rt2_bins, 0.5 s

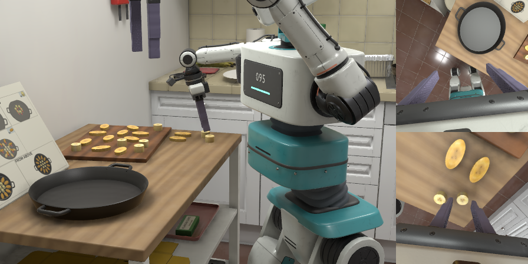R 48 -608 43, -22 6 -97, -27 -96 0, 48. L 440 -19 405, 0 0 -100, 0 -100 0, 128. Base. Camera 804 1228 556, -36 -90 -26, -93 37 -1

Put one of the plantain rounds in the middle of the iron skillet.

0 127 128 113 128 128 128 196 128 128 128 128 128 128 0 128 128 128
